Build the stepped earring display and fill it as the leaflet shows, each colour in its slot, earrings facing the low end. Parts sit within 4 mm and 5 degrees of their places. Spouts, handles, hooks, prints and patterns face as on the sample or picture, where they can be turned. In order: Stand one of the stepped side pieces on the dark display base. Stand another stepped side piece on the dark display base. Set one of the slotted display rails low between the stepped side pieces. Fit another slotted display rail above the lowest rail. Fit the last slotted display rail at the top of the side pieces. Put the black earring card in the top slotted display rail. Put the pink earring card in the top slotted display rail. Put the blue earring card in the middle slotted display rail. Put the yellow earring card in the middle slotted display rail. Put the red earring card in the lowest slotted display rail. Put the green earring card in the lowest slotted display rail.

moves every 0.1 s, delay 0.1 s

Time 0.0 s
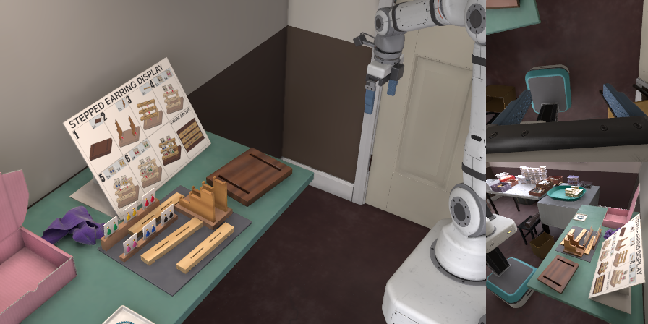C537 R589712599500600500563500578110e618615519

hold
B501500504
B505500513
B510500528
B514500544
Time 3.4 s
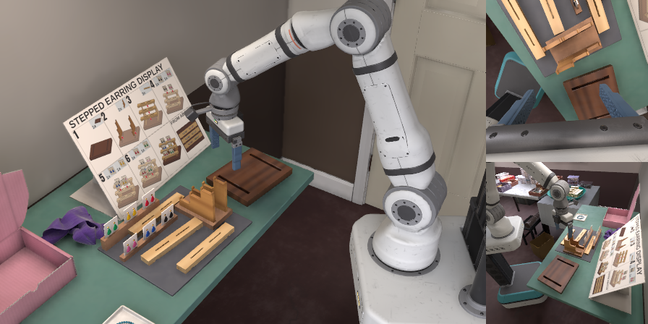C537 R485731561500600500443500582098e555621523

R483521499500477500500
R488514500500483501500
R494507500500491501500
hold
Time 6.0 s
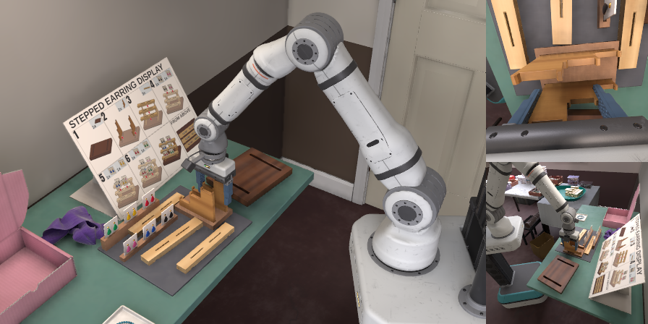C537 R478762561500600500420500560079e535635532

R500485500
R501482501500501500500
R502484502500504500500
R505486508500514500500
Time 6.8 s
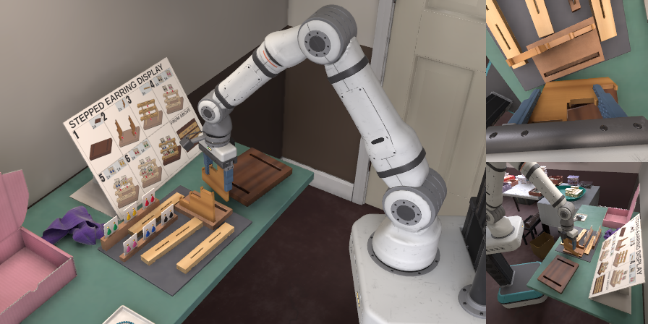C537 R482752567500600500448499585079e542631532

R518496530500554500500
R519498530500555499500
R519499530500555499500
R519500531500555500500
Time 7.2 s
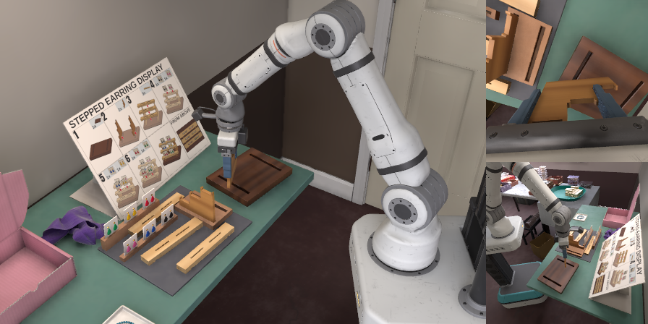C537 R490750580500600499525501597079e546630538

R519501531501555500500
R519502530500555500500
R518504530500555500500
R518505530500555499500
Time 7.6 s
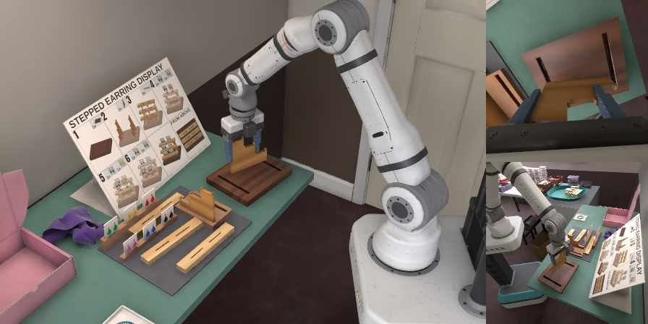C537 R498751593499600499588501547079e549632545

R519507530500555499500
R518508528500552500500
R516509525500546500500
R512509520501536500500
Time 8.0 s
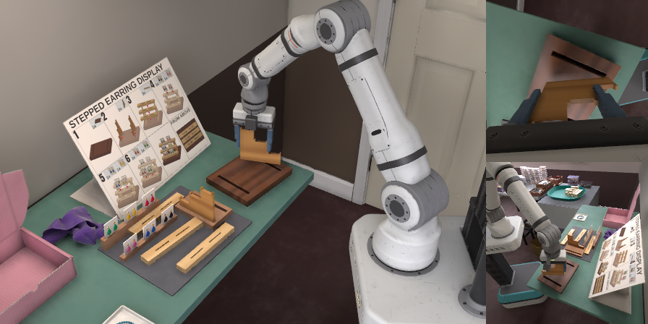C537 R506754606500600499595500468079e551635552

R508508514501525500500
R504505506500513500500
hold
R500499500
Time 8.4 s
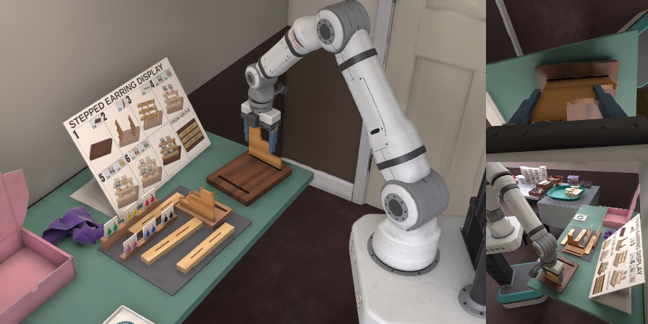C537 R510757613499600499575500434079e552638557

R500499500
hold
R500500500
R500501501
R500503501501500499500
R501505500
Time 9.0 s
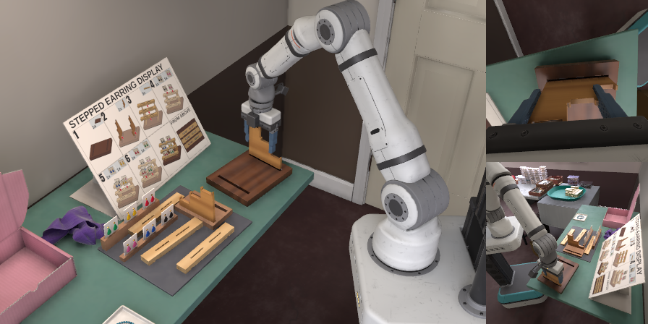C537 R510757613499600499575500434079e552638557

R500508499500500500500
R500511500
R500515500
R500516500501500501500
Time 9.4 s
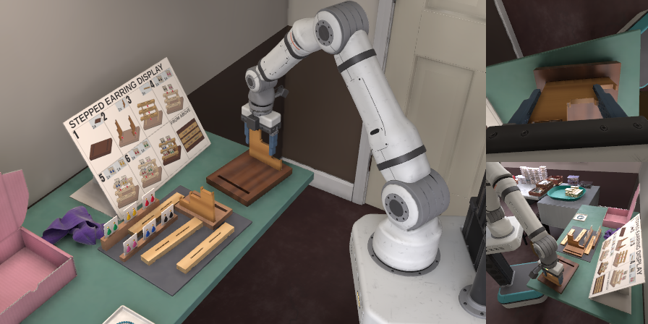C537 R510760613500600500575500433079e551639558

R500517500
R499516500
R499514500
R500513500
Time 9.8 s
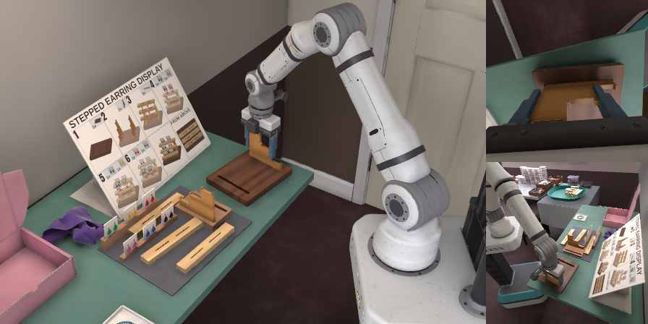C537 R510762613500600500575500433079e550641559

R500507500500500500500
R500502500
R500501500
hold
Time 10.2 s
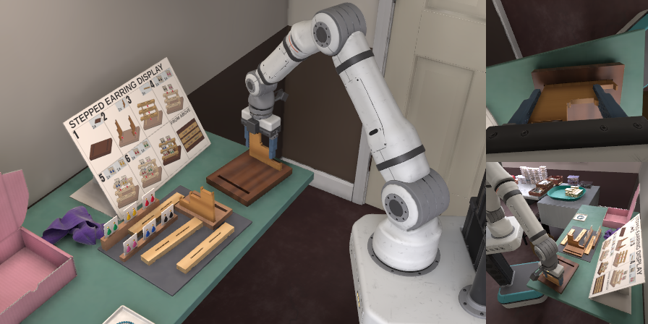C537 R510762613500600500575500433079e550640559

hold
R500501500500500500513
hold
hold
hold
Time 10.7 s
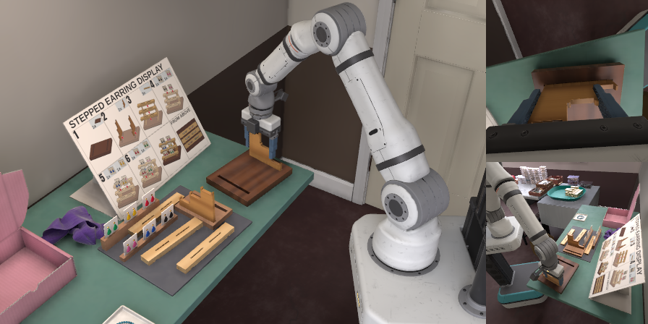C537 R510762613500600500575500433084e550640559

hold
hold
R500494500
R500485500
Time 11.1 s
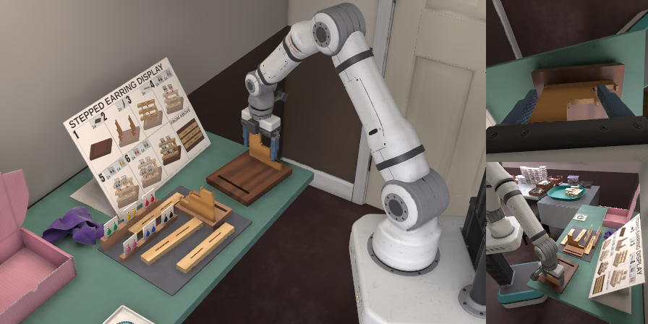C537 R510762613500600500575500433092e550640559

R498476497500500500506
R495469493
R490468485500499500500
R484470475
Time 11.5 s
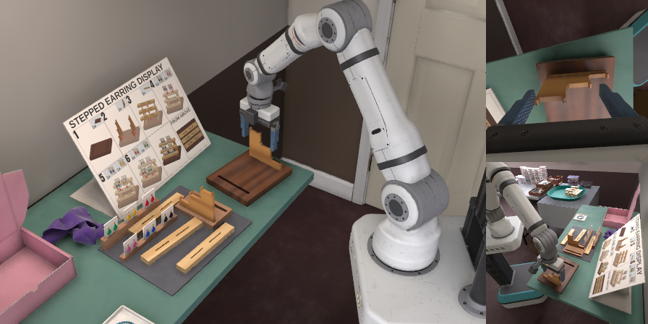C537 R508751611500600500575500434098e553636554

R478476466500498500500
R474482458
R471488454500498500500
R470493453499498500500
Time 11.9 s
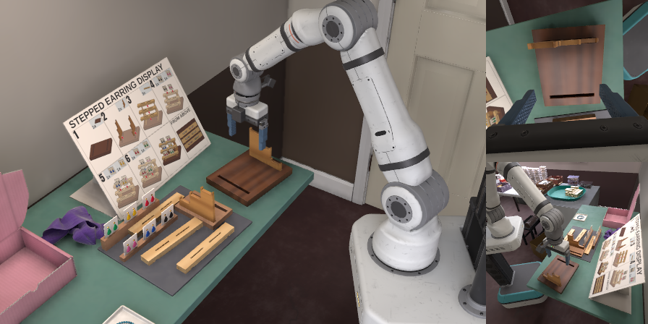C537 R499742595500600500576500435098e553630543

R470497453499498500500
R470499453500498500500
R470501452500498501500
R470502452499498501500
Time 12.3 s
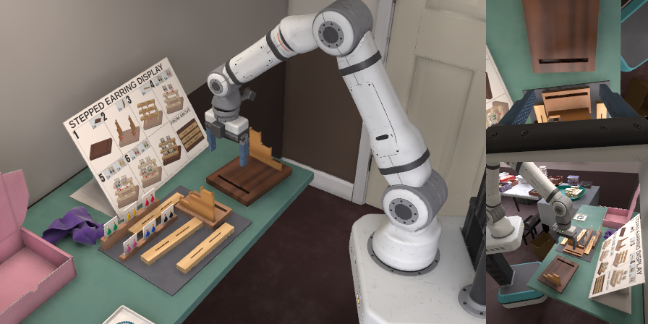C537 R486740574500600501578500438098e548627533

R471503455499498500500
R473503459
R479503467500499501500
R486502478500499501500
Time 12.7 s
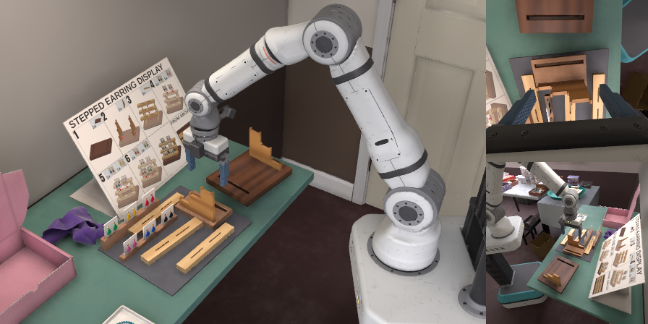C537 R474742555500600500580500440098e543628526

R492501488
hold
R500500499
hold
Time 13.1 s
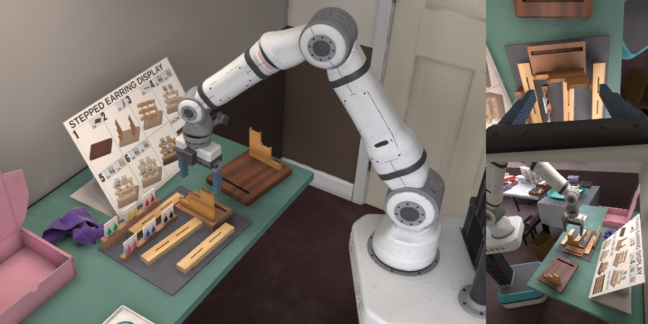C537 R471742551500600500580500440098e541629523

hold
R500505500
R500511500
R500521500
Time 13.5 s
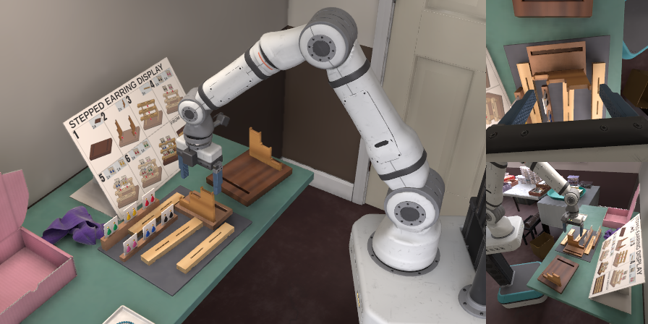C537 R471744551499600500580501440098e540629523

R501528501500499500500
R501531501
R500530500
R500523499
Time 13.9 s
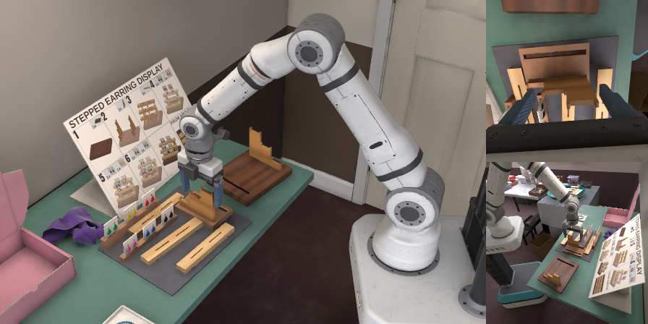C537 R471756551500600500581500441098e535633526

R500515500500500500460
R501508500500500500460
R500504500500500500460
R500501500500500500460
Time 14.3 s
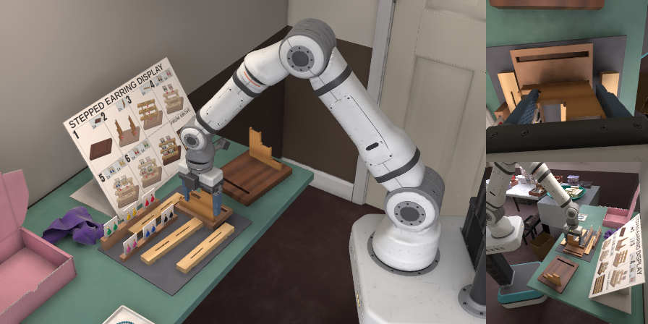C537 R471762551500600500581500441083e531636527

R500500500500500500460
R500500500500500500490
R500500500500500500490
R500500500500500500490
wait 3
R500492500
R500483500
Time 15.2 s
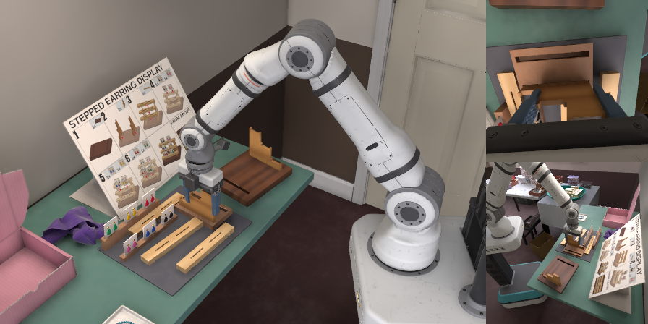C537 R471762551500600500581500441079e531636527

R501480501500498500500
R502483503500493500500
R504486509500480500500
R506488514500466500500
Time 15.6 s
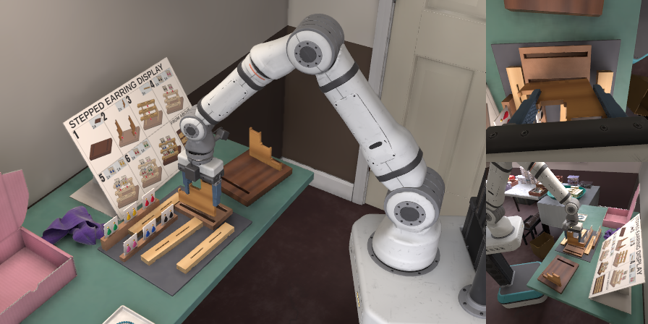C537 R471754552500600500585500448079e535633526

R509491519500455500500
R510493522500448500500
R510495523500445500500
R510497522500445500500
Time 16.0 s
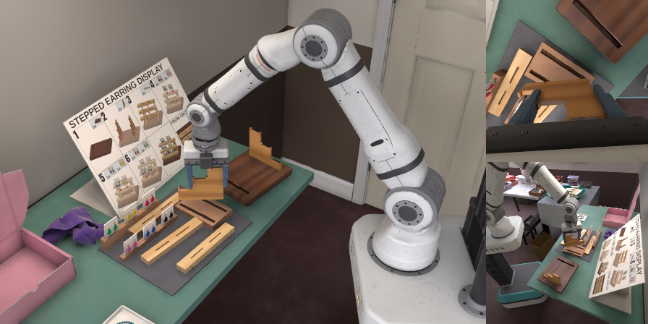C537 R475750560499600500599501515079e538632529

R510499522500445500500
R510500523501444500500
R510501523501444500500
R510503522500445500500
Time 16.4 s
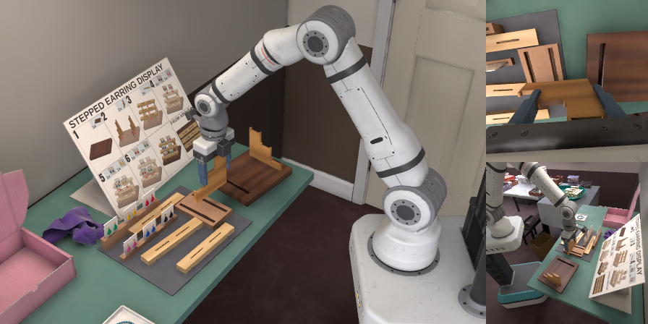C537 R479750570499600500556500583079e540632533

R510505522500445500500
R510507522501445500500
R510508522501445500500
R510509521500447500500
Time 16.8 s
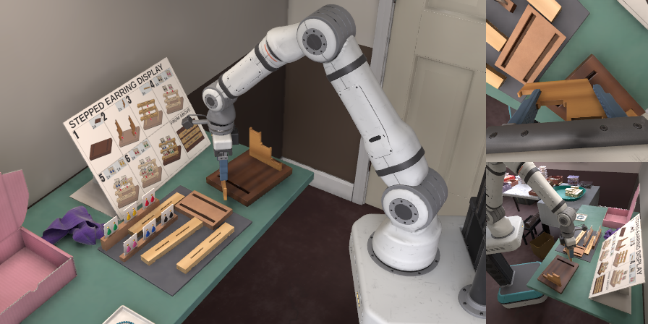C537 R484753580499600500477500597079e541633538

R508510518500456500500
R506509513500467500500
R503505507501482500500
hold
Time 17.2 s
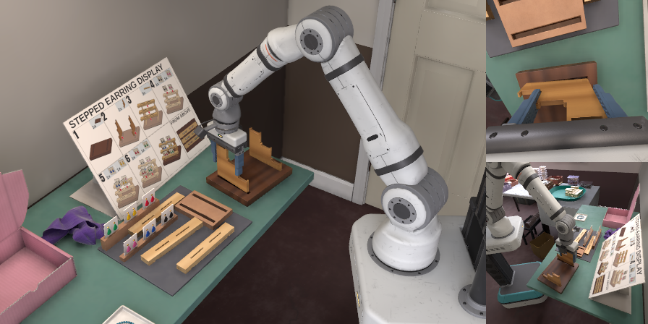C537 R487757587500600500427500568079e541636543

R500499500500499500500
R500499499
hold
hold
R500501500
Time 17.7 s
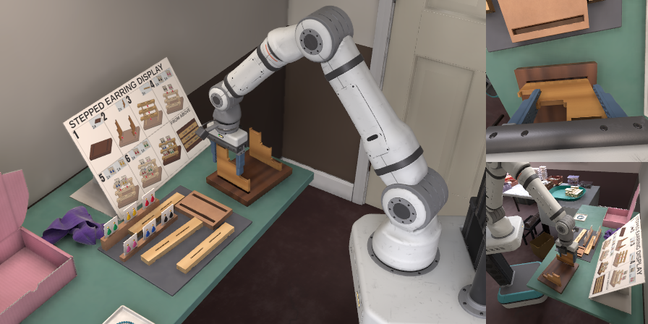C537 R487757587500600500425500566079e541636544

R500502499
R500503499
R500505500
R500508500
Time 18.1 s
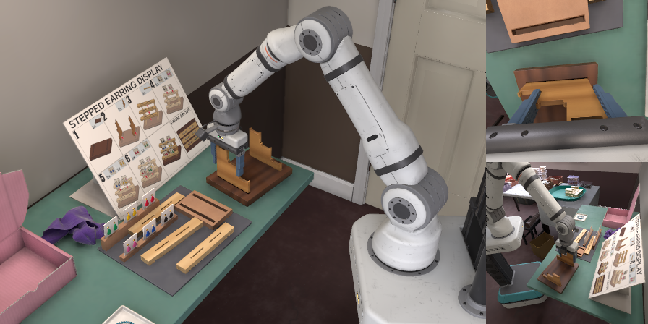C537 R487758587500600500425500566079e541637544

R500511500
R500514500501500501500
R500516500
R500517500501500501500
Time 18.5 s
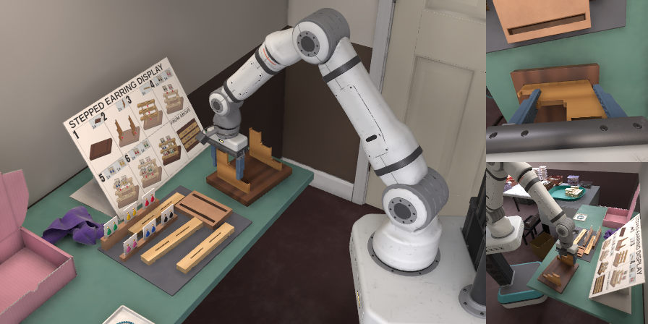C537 R487761587499600500425499566079e539638545

R500516500501500501500
R500514500501500501500
R501513500501500501500
R501508499
